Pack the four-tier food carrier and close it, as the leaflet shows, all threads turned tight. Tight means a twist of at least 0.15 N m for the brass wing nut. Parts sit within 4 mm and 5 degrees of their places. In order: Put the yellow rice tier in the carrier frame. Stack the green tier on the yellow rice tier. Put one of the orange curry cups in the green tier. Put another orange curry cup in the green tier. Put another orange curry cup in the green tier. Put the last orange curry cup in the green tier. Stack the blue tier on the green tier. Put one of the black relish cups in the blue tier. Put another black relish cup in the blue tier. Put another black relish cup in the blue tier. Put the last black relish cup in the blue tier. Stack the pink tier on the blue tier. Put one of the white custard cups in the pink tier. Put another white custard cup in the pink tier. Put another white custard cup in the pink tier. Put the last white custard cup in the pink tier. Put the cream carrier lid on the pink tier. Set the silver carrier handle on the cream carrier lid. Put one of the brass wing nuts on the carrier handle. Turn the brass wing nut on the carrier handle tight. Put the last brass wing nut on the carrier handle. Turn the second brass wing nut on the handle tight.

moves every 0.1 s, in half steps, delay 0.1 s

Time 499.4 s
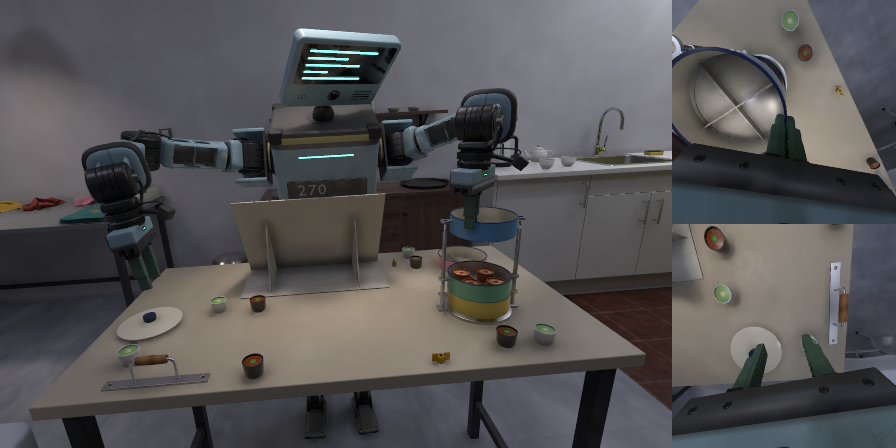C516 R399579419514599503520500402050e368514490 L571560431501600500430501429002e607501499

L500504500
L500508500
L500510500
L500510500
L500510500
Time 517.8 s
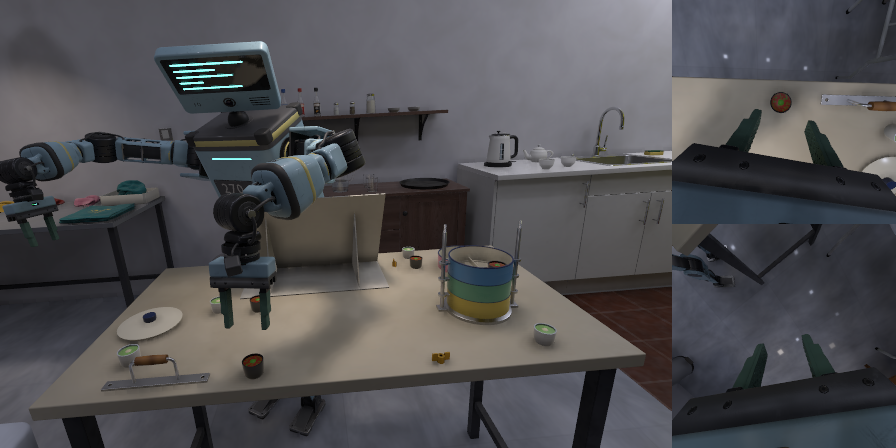C516 R278579498514599495469500405050e286514575 L454595393499599487401501517061e500523460

L499512491500504500500
hold
hold
hold
hold
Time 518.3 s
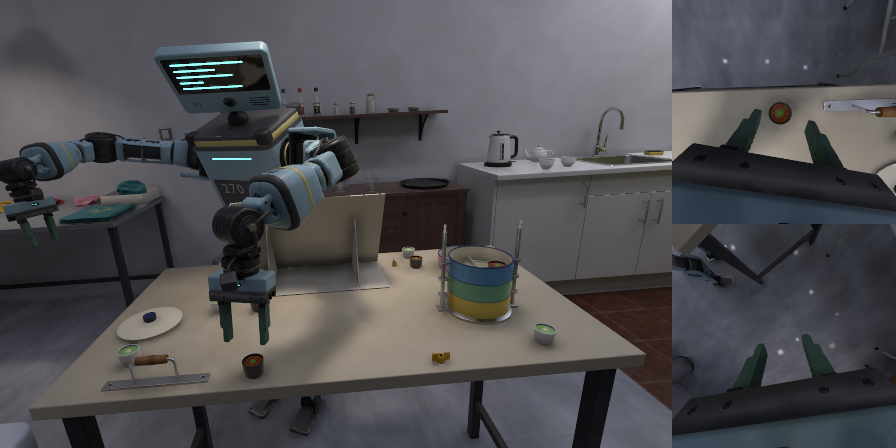C516 R278579498514599495469500405050e286514575 L454598391498599487402501520061e499524459

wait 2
L502510499
L503522501
L504538502e497512499
L506550501e494516499
L504550502
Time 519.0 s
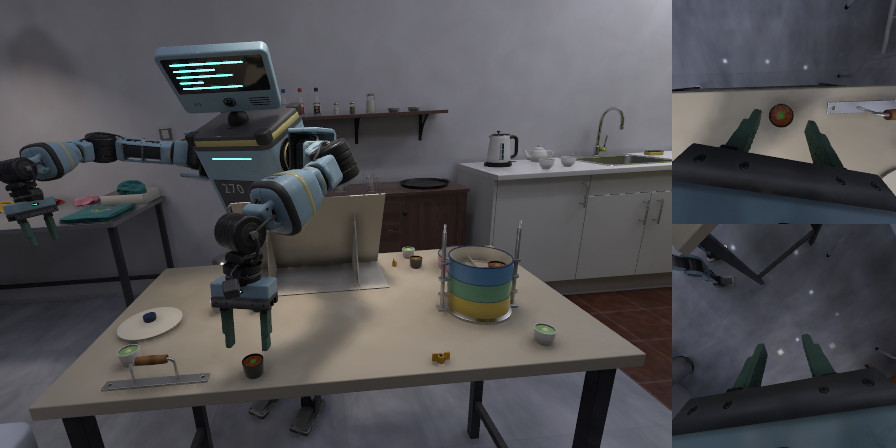C516 R278579498514599495469500405050e286514575 L454604391498599487402501520061e498527459

L501542502
L499528498
L500518500
L498508501
hold
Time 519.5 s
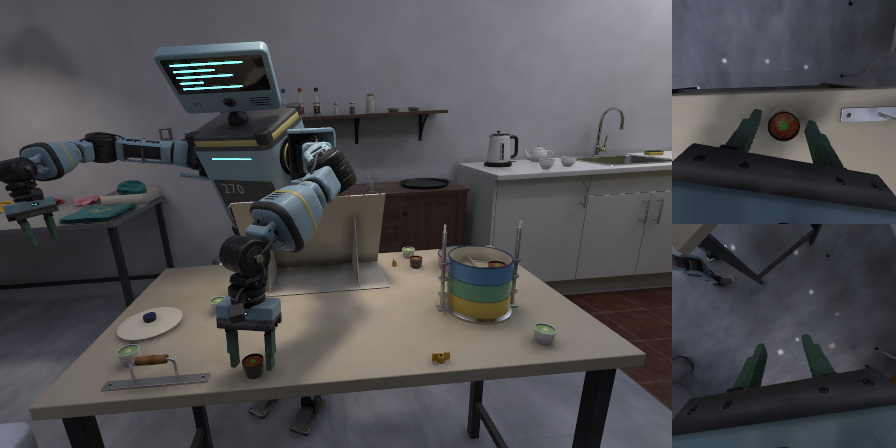C516 R278579498514599495469500405050e286514575 L455613391498599487402501520061e496531459

hold
hold
L502500499500500500475
hold
hold
hold
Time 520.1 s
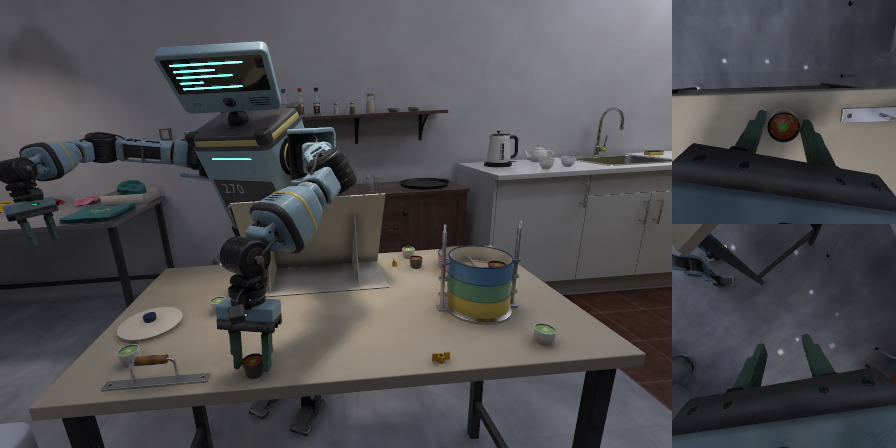C516 R278579498514599495469500405050e286514575 L455613391498599487402501520039e496531459

hold
hold
L500490500500500500497
L500476500500500500497
L498452501
L498432501
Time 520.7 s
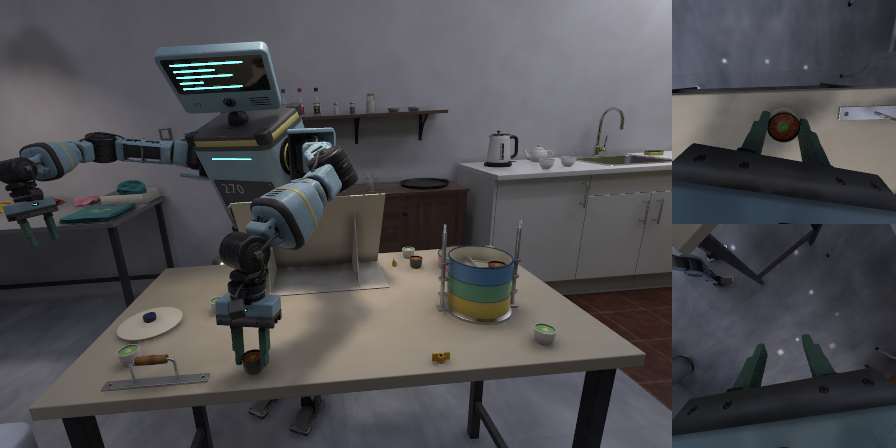C516 R278579498514599495469500405050e286514575 L455607391498599487402501520039e498528459

L500412500e512454504
L502404499e512450506
L500408500
L500424500
L500448500
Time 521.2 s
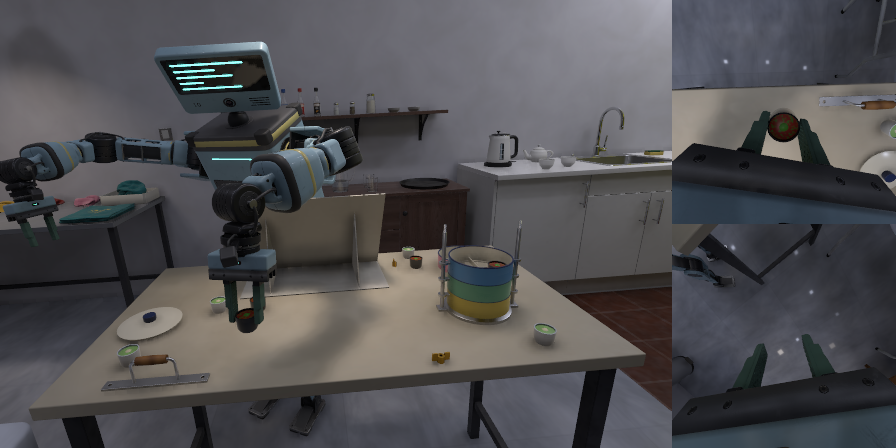C516 R278579498514599495469500405050e286515575 L455584391498599486402501520039e501517461

L500468500
L500486500
hold
hold
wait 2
B501501503
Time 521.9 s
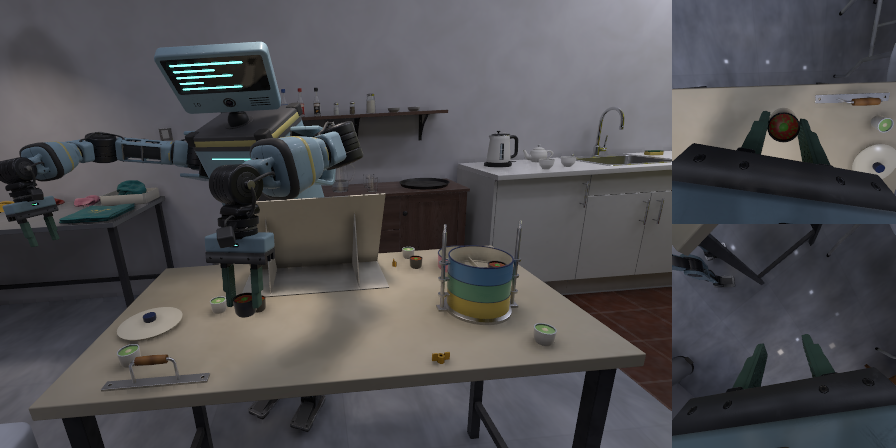C516 R278579498514599495469500405050e286515575 L455579391498599487402501520039e501516461

B503503513
B506506528
B509509542
B512511554
B514513562
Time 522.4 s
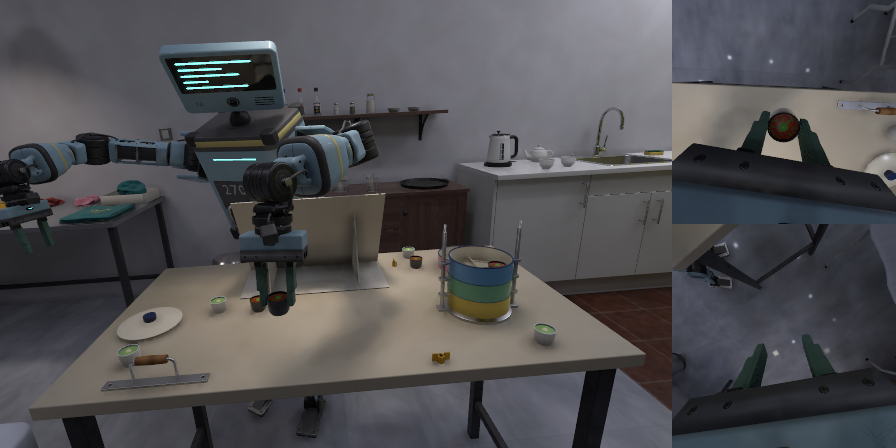C516 R291579476514599497481500402050e290515553 L479579391500599486400501508039e517516466

B515515568
B515516571
B515515571
B514514568
B513513561
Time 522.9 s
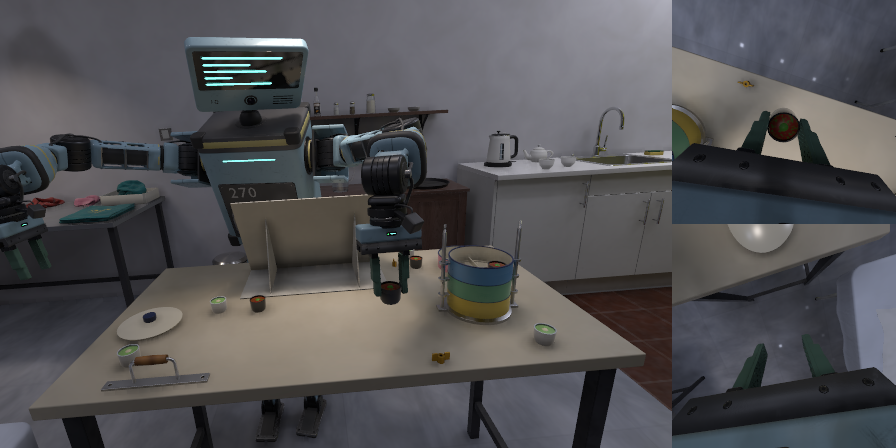C516 R329579432515599501508500400050e307515507 L532580400503599487402501481039e549516483

B511511551
B509508540
B506506526
B503503512
hold
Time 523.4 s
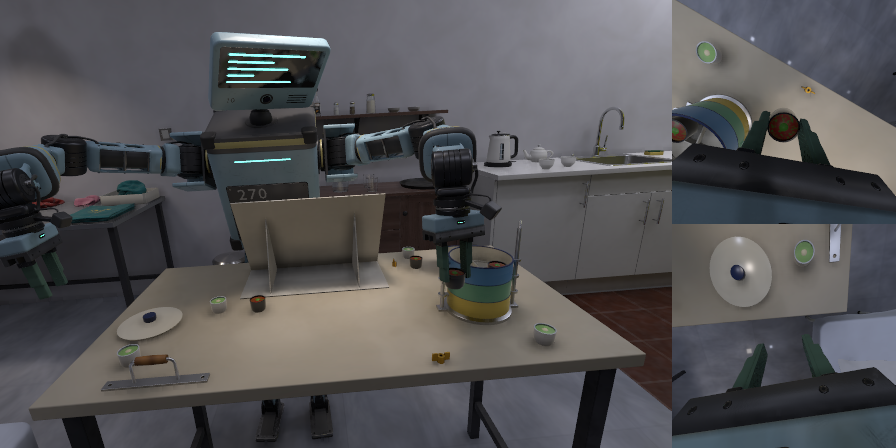C516 R351579414514599503521500402050e320515485 L558580410505599487405500468039e563516494

hold
hold
hold
L502500499
hold
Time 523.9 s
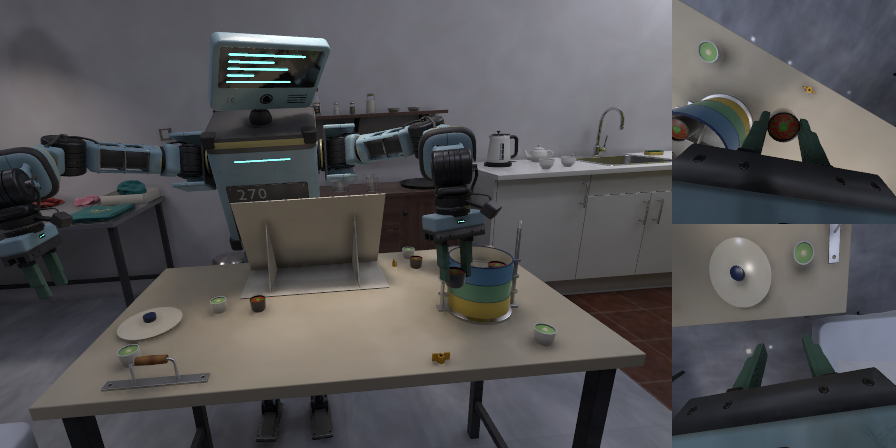C516 R351579415514599503521500402050e319515486 L557579410505599487405501468039e563516494

hold
L506494508500506500500
L513488518500516500500
L523478533500534500500
L530470543501552502500
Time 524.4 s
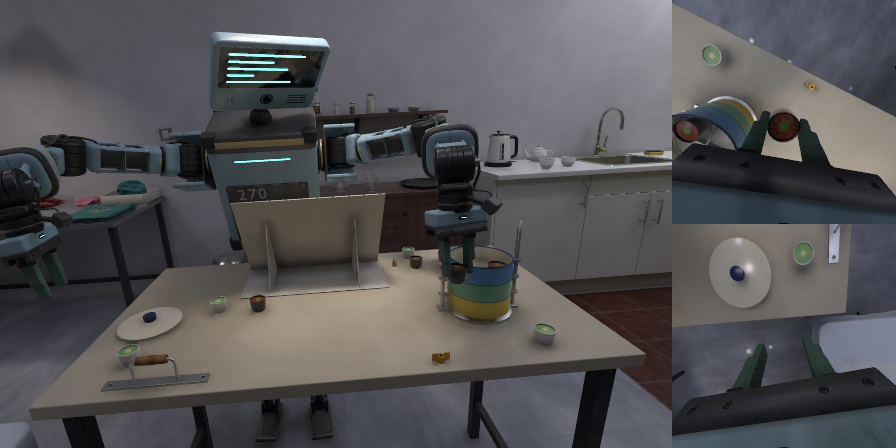C516 R351579415514599503521500402050e319515486 L560577414503599487402501482039e567515498

L537464553501568502500
L540464557500580500500e541496559
L542468561500584500500e537500560
L542478561501582502500e531504552
L538498554501570502500e526508541
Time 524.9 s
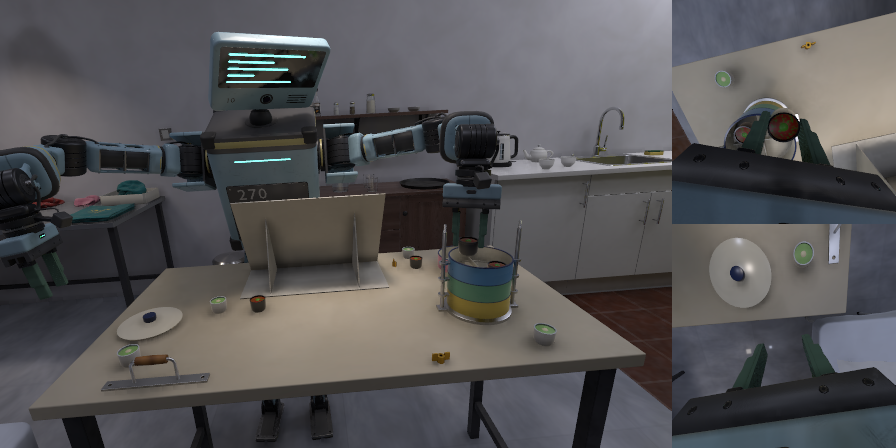C516 R351579415514599503521500402050e319514486 L571568430493599489414500552039e577515514

L530516543500556500500
L518524526502538499500
L507522510502522499500
L501516502
L500506500500502500500
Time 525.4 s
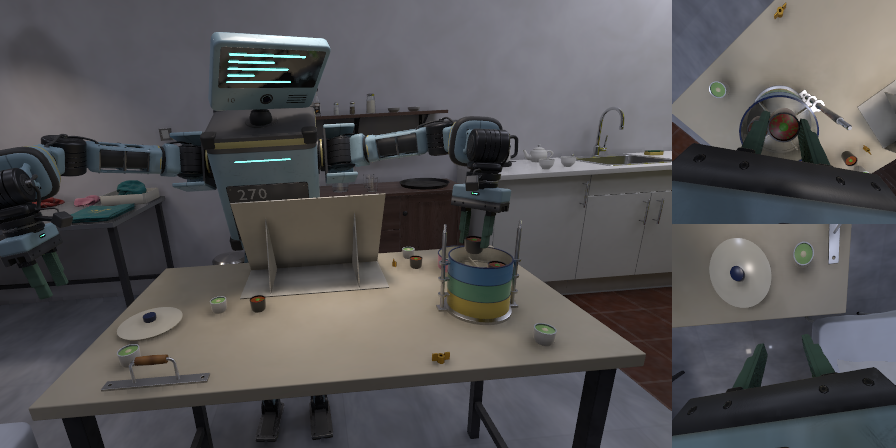C516 R351579415514599503521500402050e319515486 L575573436490599492435499576039e580518518

hold
hold
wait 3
L499510498
L497524499499500498500
L498542501
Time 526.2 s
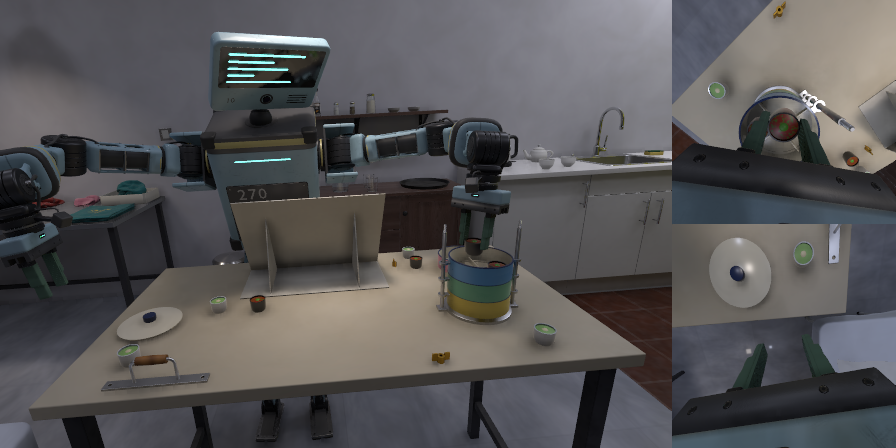C516 R351579415514599503521500402050e319515486 L575575436490599492435500576039e580519518

L500552500
L500550500498500501500
L500540500
L500528500
L500518500
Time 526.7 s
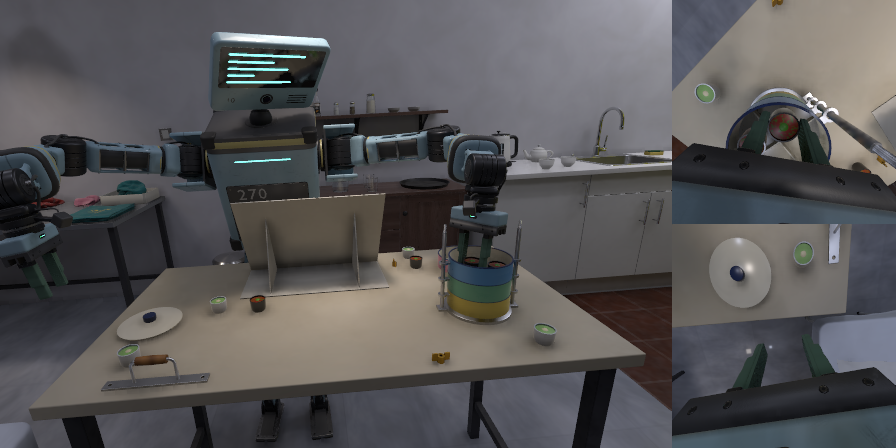C516 R351579415514599503521500402050e319515486 L575587436490599491435500576039e580523518

L500508500
hold
hold
L500500500500500500511
hold
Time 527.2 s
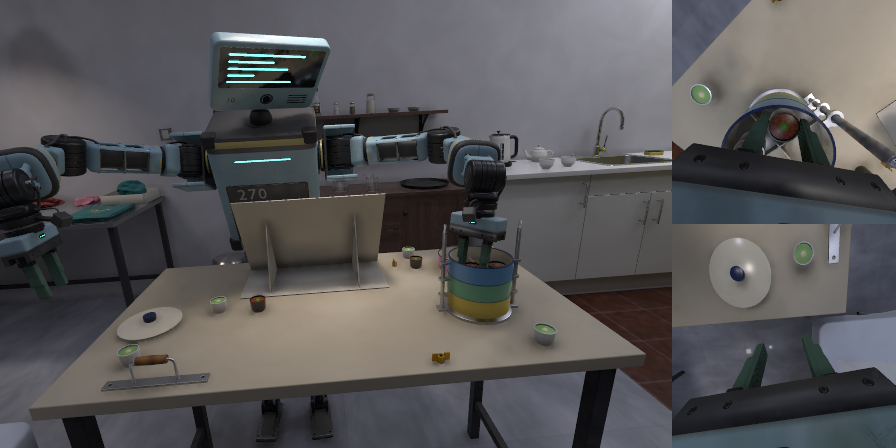C516 R351579415514599503521500402050e319515486 L575589436490599491435500576042e580523518

hold
hold
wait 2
L500486500
L500466500e499480503
L498434501500504500500
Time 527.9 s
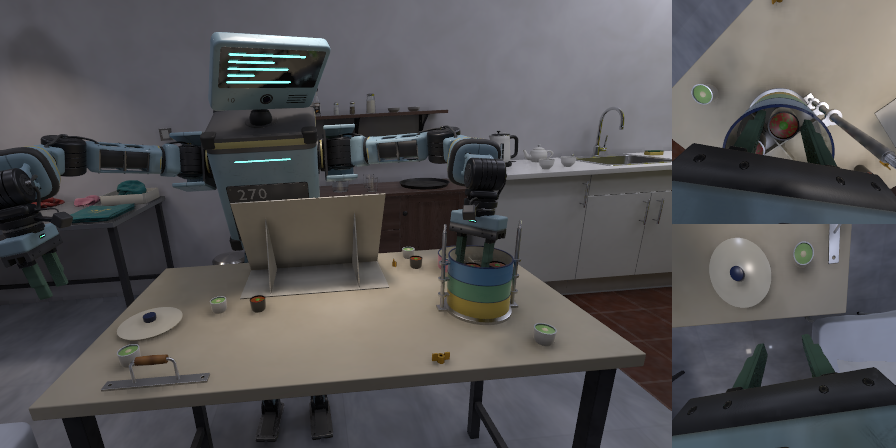C516 R351579415514599503521500402050e319515486 L575585436490599491435501576050e580521518

L494406502500510500500
L482392503502518499500
L463390503502526499500
L434406507500532500500
L409430512500534500500e489466491
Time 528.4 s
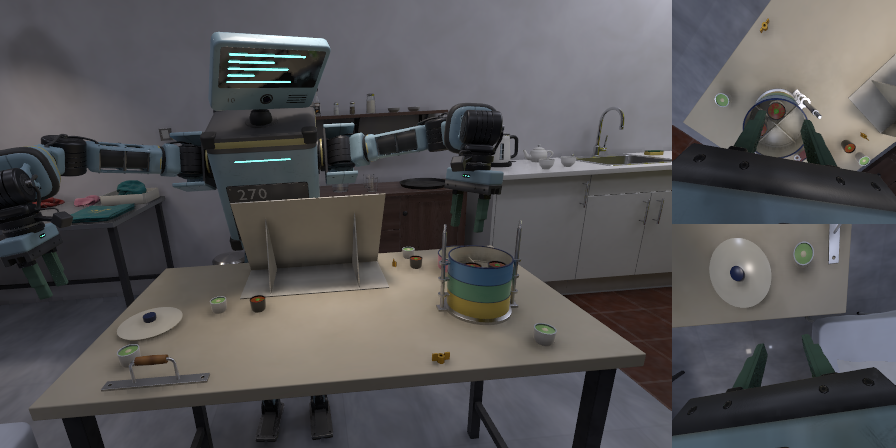C516 R351579415514599503521500402050e319515486 L566558437489599493451501587050e579514518

L392462517500536500500
L381488517501540502500
L379512518503542501500
L379524516501542502500e480490468
L381532517501544502500
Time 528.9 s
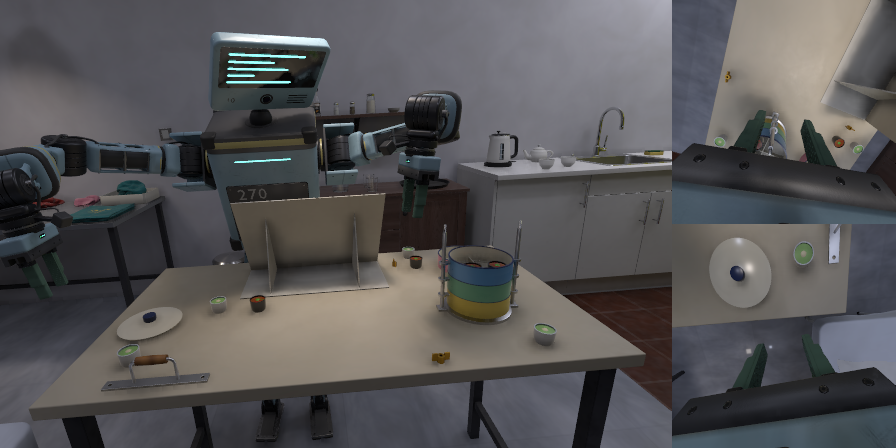C516 R351579415514599503521500402050e319515486 L534555441488599498487500599050e575509512

L383536518501546502500
L385542517501546502500
L387548516501544502500e460500445
L387550516501544502500
L389550516498544501500
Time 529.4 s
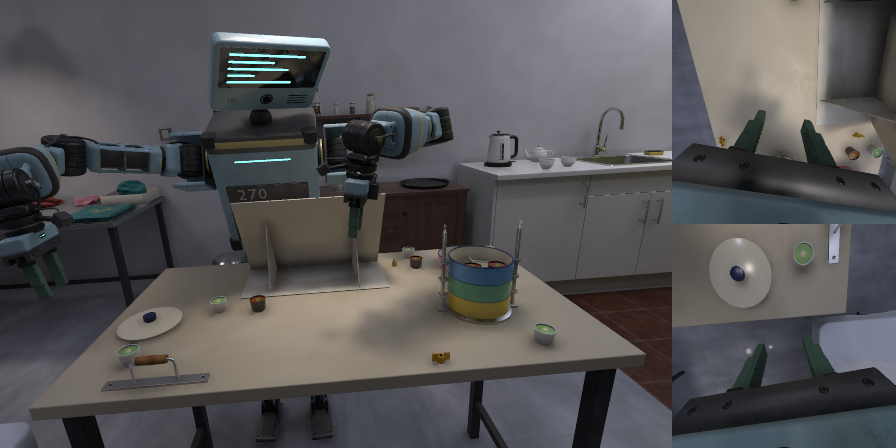C516 R351579415514599503521500402050e319514486 L502567446488599505531499595050e564510497

L389554516498544501500
L391554515501544502500e432514438
L393556514501540502500e423516439
L393556514500538500500e418522442
L393556514500536500500e411530445
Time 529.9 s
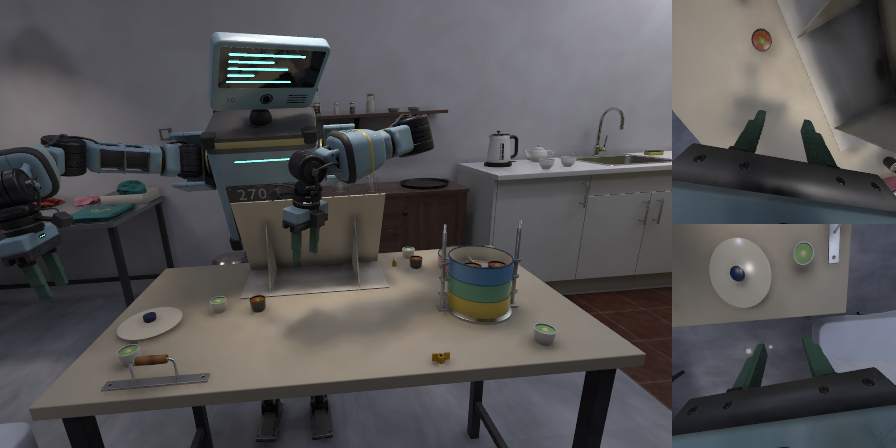C516 R351579415514599503521500402050e319514486 L471583450491599510566499575050e544515480

L395558514500534500500e408534452
L401554512499530503500e413530463
L415548511499524503500e423526473
L440534508498514501500
L465522505500508500500
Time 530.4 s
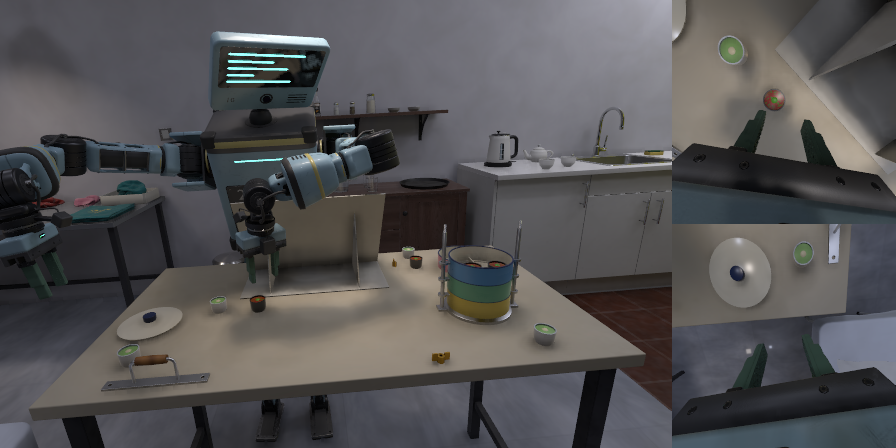C516 R351579415514599503521500402050e319514486 L447596453493599512582499557050e522523470

L484510501
hold
hold
hold
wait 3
Le497488499
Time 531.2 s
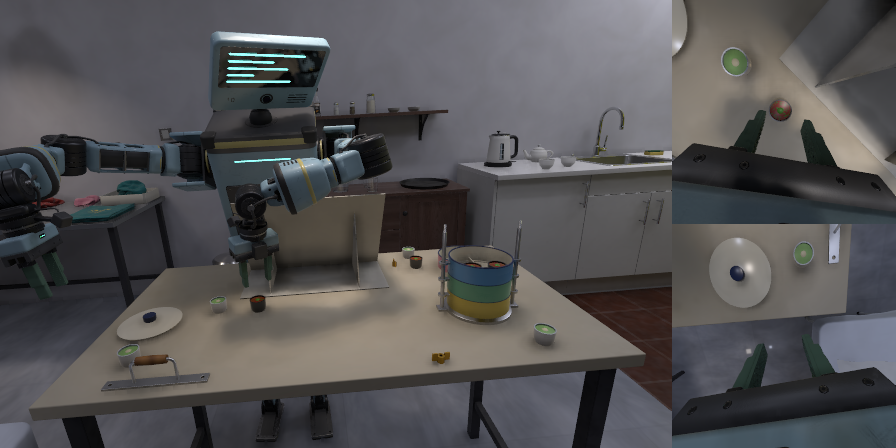C516 R351579415514599503521500402050e319514486 L445598453493599512583499555050e520524470

Le488464501
Le482450503
Le481450504
Le476452504
Le479460505
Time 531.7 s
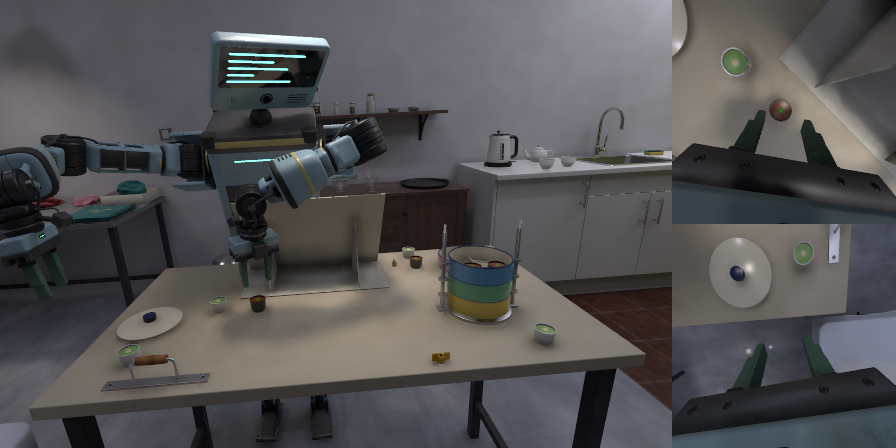C516 R351579415514599503521500402050e319515486 L445598453493599512583499555050e516512470

hold
hold
L503502501
hold
hold
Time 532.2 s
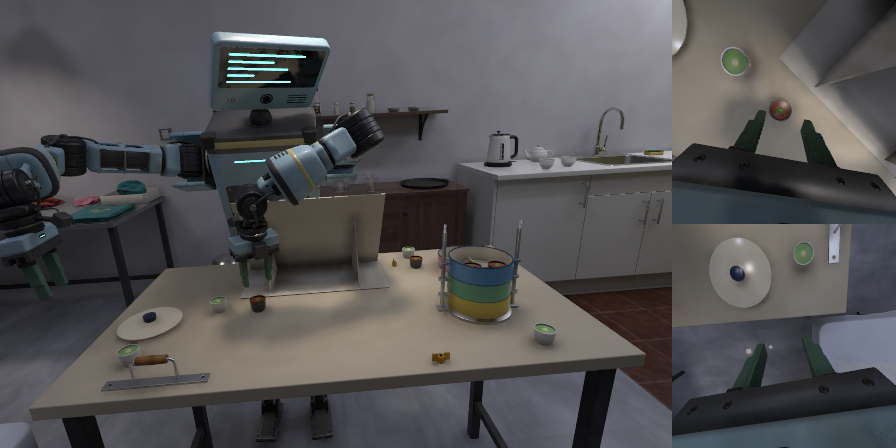C516 R351579415514599503521500402050e319515486 L445598453493599512583499555050e515510471

L497510499500500500512
L497522499
L494540499e484518494
L493550497
L494550499
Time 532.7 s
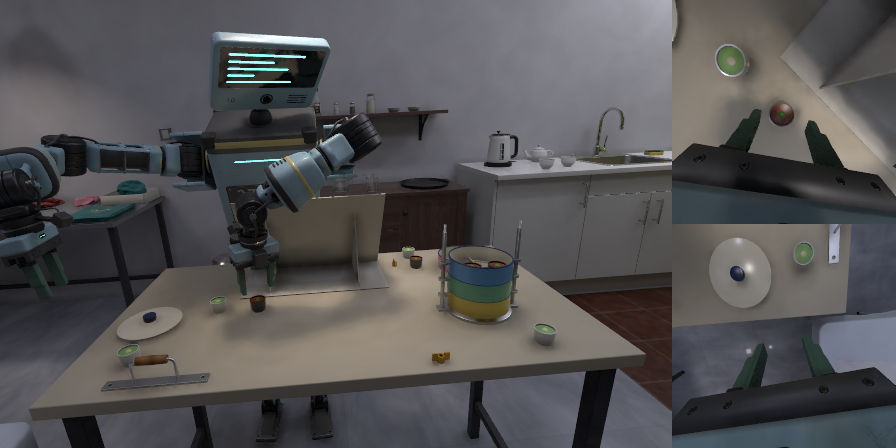C516 R351579415514599503521500402050e319515486 L444606453493599512584499555062e512514470

L497542499
L500530500
L500520500
L500510500
hold
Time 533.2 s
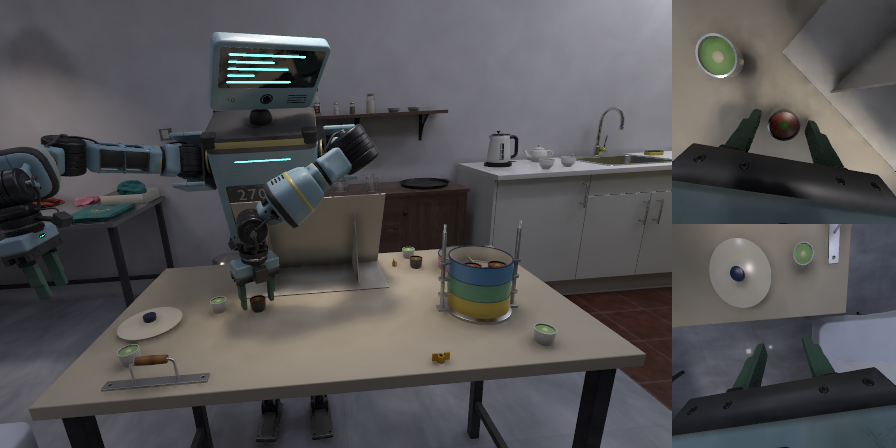C516 R351579415514599503521500402050e319515486 L443613453493599512583499555062e510519469

hold
L500500500500500500475
hold
hold
hold
L500500500500500500496
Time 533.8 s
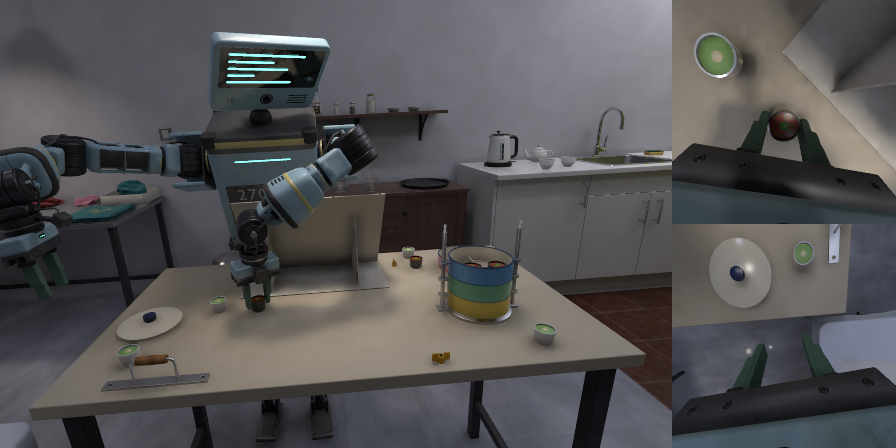C516 R351579415514599503521500402050e319515486 L443613453493599512583499555039e510519469

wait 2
L500484500
L502468499e505476504
L509448496e515464507
L521432492e527456511
L541416486e546448517
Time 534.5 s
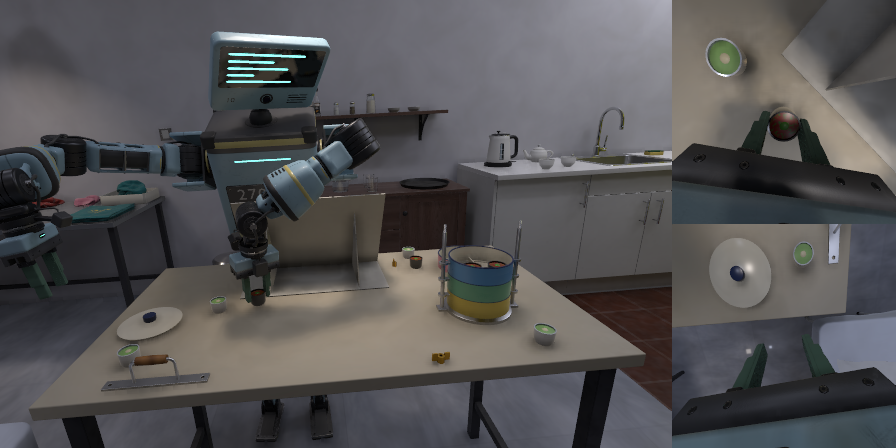C516 R351579415514599503521500402050e319514486 L445605452493599512583499555039e514512470

L558408482
L563412478
L558424479
L543446485e535474519
L525468490
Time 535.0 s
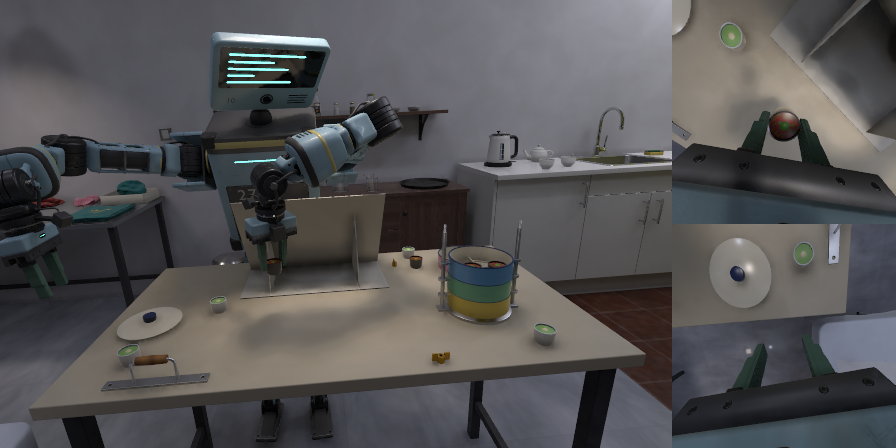C516 R351579415514599503521500402050e319514486 L460582447493599512583500555039e529502477

L511486495
hold
hold
hold
hold
B500502500
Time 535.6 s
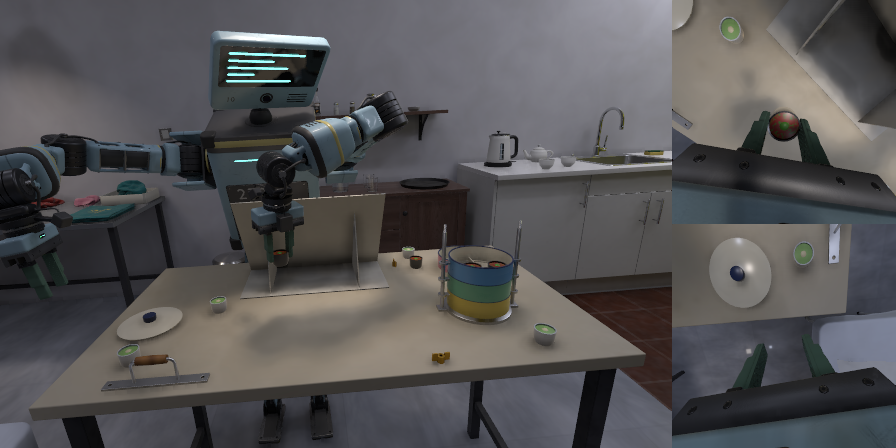C516 R351579415514599503521500402050e319514486 L462579447493599512583499555039e530501477

B499505500
B498509500
L503500501 B497513500
B497516500
B496519500
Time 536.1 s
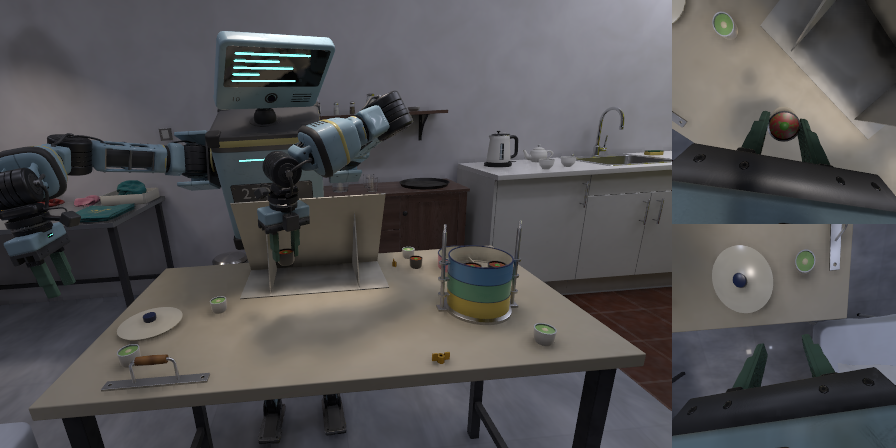C516 R356579416514599503521500402050e325514487 L468579448493599512583499555039e535501479

B496522500
B495525500
B494528500
B494530500
B494532500
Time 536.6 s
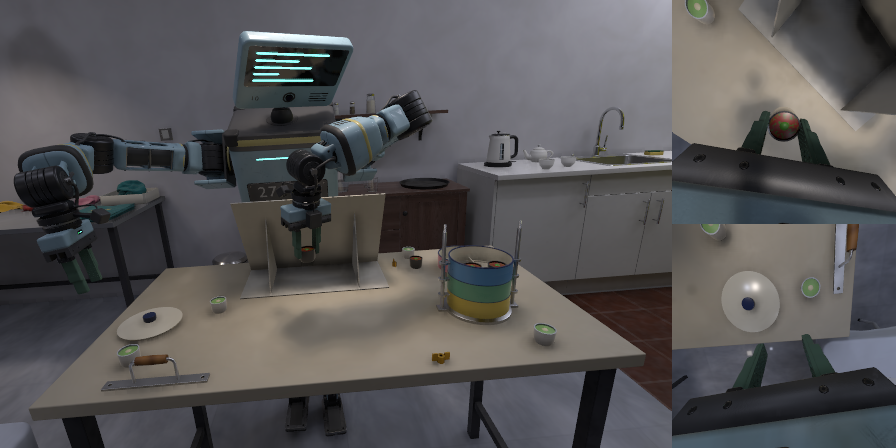C516 R370579420514599503521500402050e339514491 L482579452493599512583499555039e549501482

B493534500
B493536500
B493537500
B493537500
B492538500
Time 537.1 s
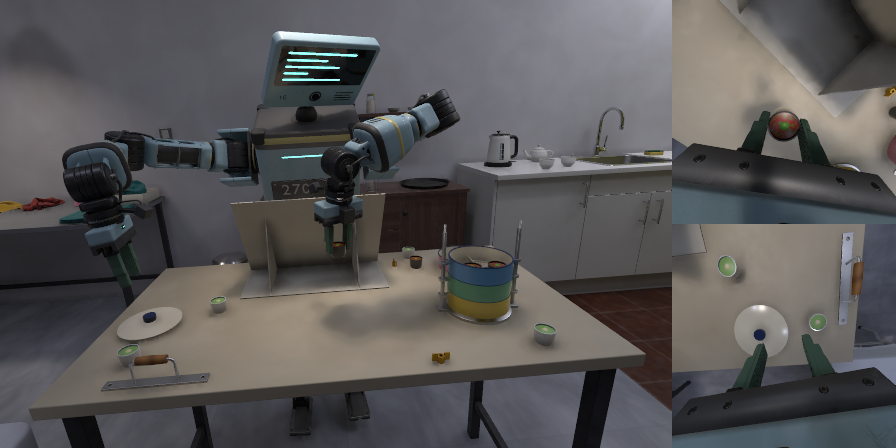C516 R390579425514599503521500402050e359514496 L501579457493599512583499555039e569501488

B492538500
B493538500
B493537500
B493536500
B493535500
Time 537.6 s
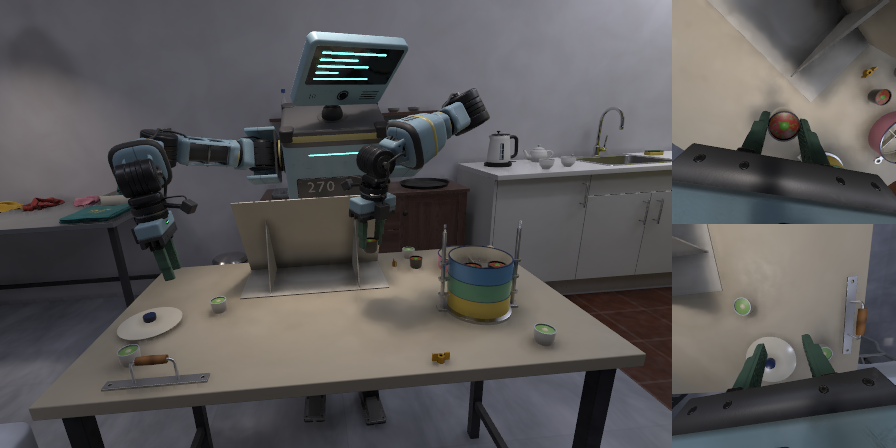C516 R410579430514599503521500402050e379514502 L522579462493599512583499555039e589501493

B493533500
B494531500
B494529500
B495527499
B495524500
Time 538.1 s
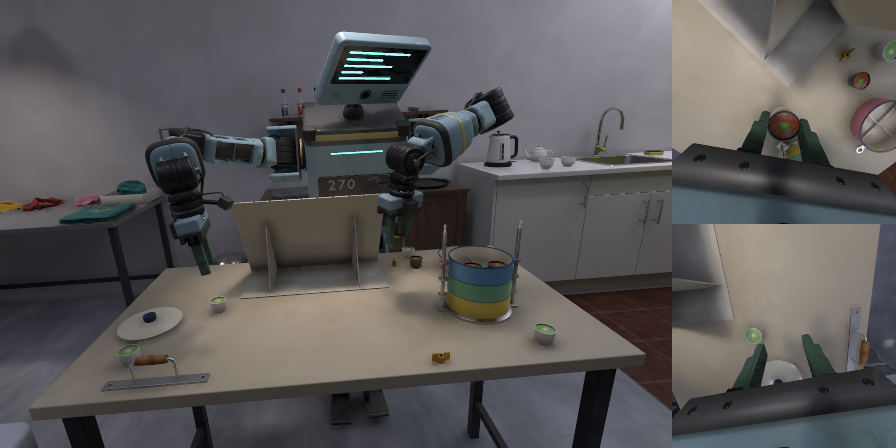C516 R427579435514599503520500402050e396514506 L539579467493599512583499555039e606501497

B496521500
B497517500
B497514500
B498511500
B499507500
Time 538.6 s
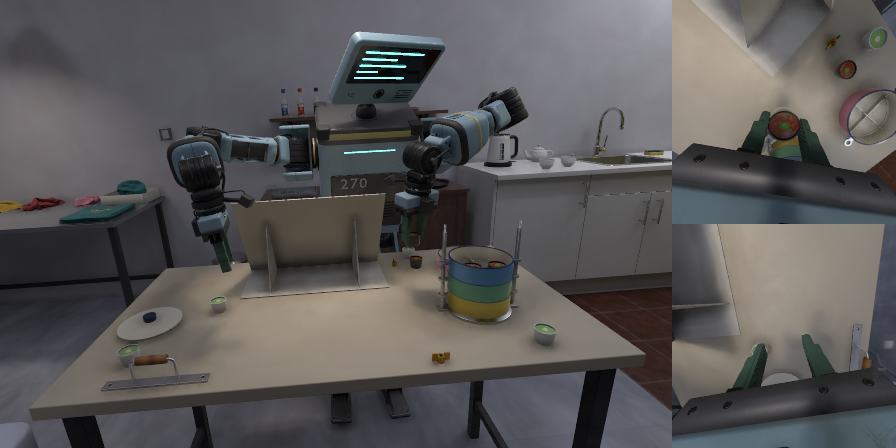C516 R436579437514599503520500402050e405514508 L548579469493599512583499555039e615501500

B499503500
hold
hold
hold
hold
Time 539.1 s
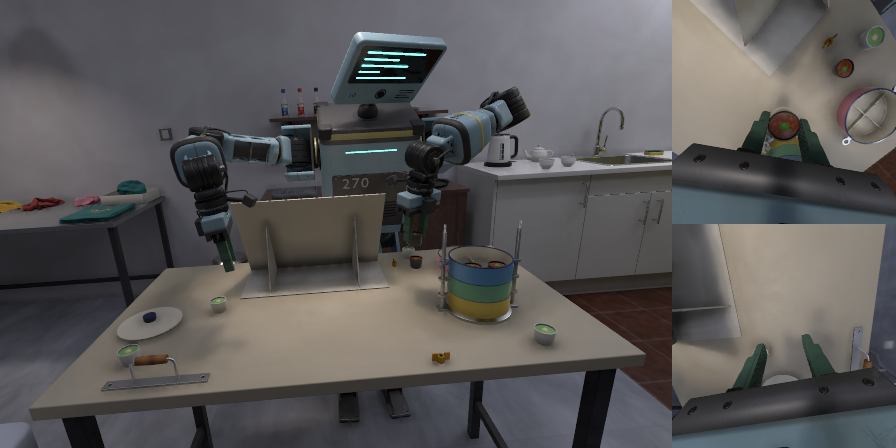C516 R437579438514599503520500402050e405514509 L548579469493599512583499555039e616501500

L502498499
L500488500500498500500
L503476498500496500500
L516460489500492500500
L531448478500488500500
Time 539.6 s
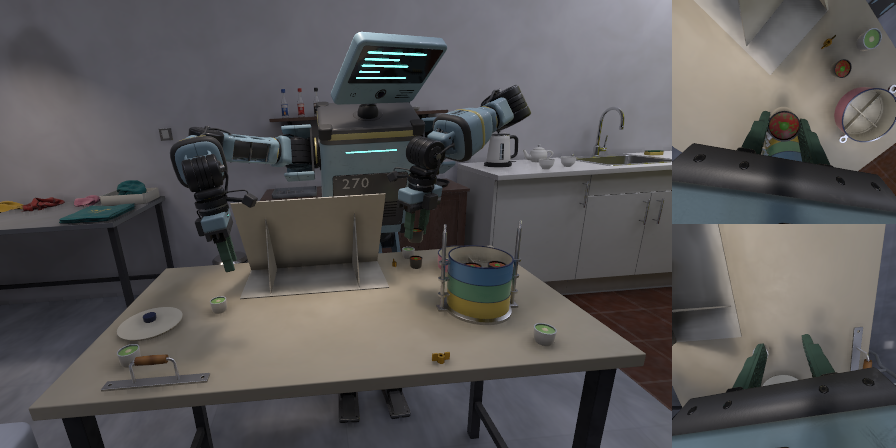C516 R437579438514599503520500402050e405514509 L550574468493599512582499558039e618499501

L553448463500484500500e528480519
L571460451498480501500e534486520
L578478444498478501500
L577498446500478500500
L561520458499482498500
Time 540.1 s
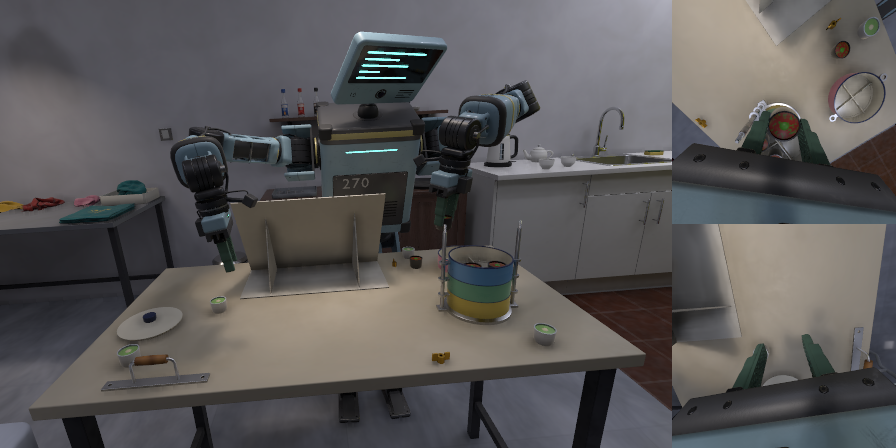C516 R437579438514599503520500402050e405514509 L568565456490599510569500572039e627498506

L541536471499486498500
L521536485e506514498
L508526494498496501500e501506497
L501514497
L500504500
